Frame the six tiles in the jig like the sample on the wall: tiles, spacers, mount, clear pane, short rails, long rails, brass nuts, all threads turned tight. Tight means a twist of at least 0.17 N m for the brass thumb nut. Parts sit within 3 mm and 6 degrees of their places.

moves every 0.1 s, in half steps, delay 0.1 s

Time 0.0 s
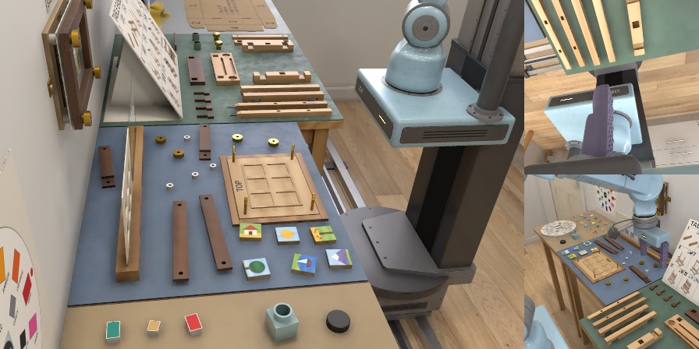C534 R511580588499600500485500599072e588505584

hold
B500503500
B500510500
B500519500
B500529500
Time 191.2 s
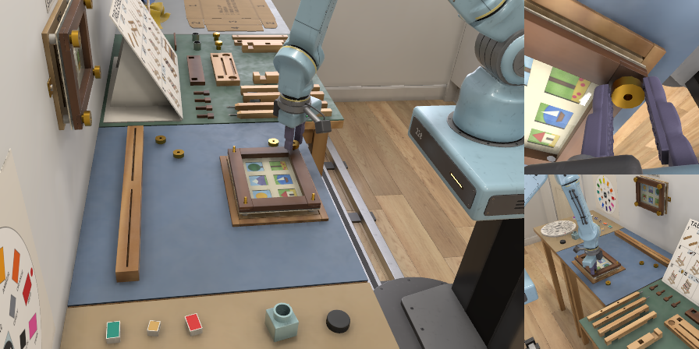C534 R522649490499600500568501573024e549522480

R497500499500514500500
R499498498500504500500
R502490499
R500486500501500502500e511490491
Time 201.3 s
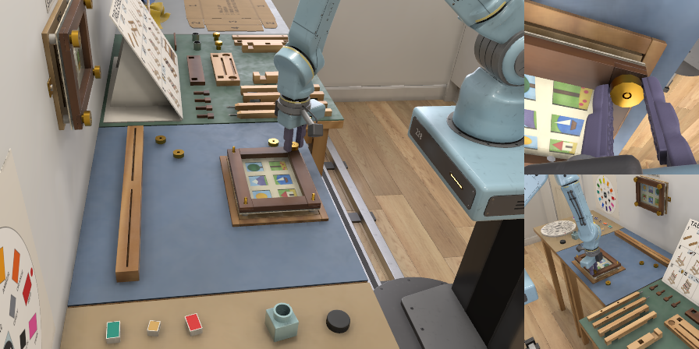C534 R522650490499600499579502562023e548523477

R498502505500552500500
R500502504500540500500
R499502503500528500500
hold
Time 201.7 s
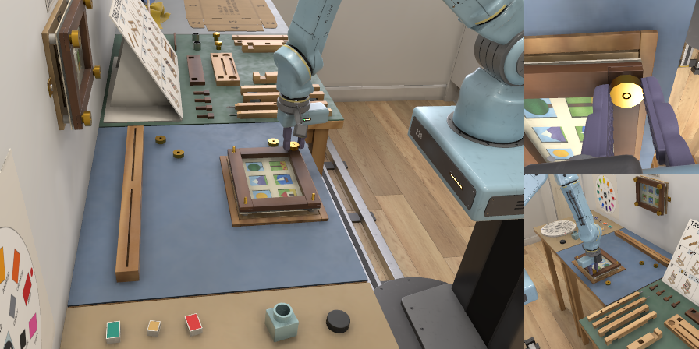C534 R522650491498600499595502530023e548524474

R500500500500506500500
hold
hold
R497500499500502500510
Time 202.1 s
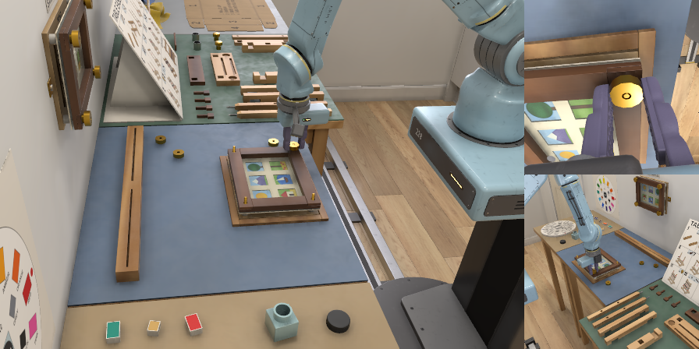C534 R522650491499600499596502527022e548524473

R497500499500500500508
hold
hold
hold
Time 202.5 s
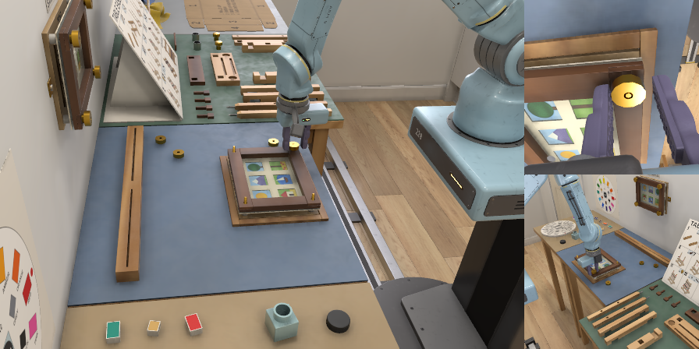C534 R522650491498600499596502527031e548525473

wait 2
R500488500
R498472501500500500503
R493462509500494500500
R484460526500482500500
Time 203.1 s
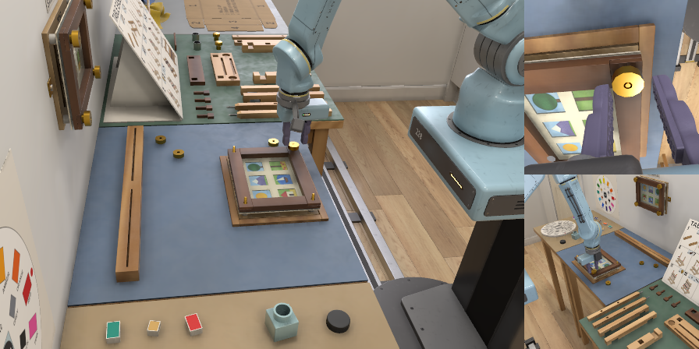C534 R521646491498600499596502527033e550523471

R469476551500464500500
R459498568500450500500
R462524561500454500500
R474538543500468500500
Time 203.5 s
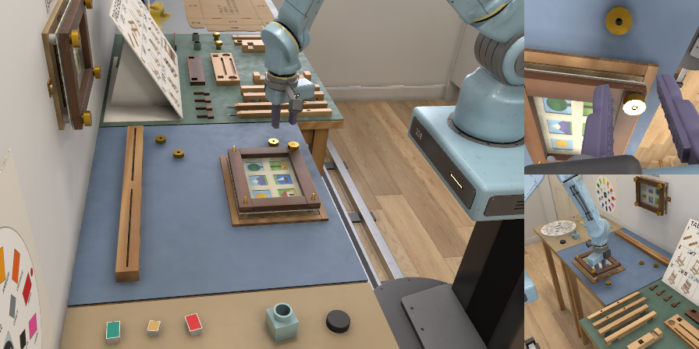C534 R514643503499600499585502553034e550521478

R487542520502484499500
R493538509502494499500
R498522501
R501508502
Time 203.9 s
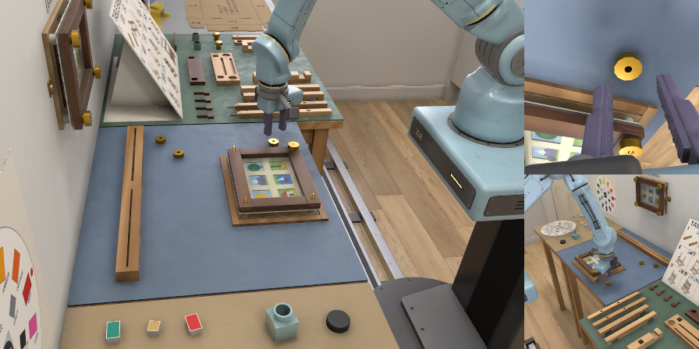C534 R512651507499600500578500563034e544528485

hold
hold
R499518498498500501500
R501534497
R500536500
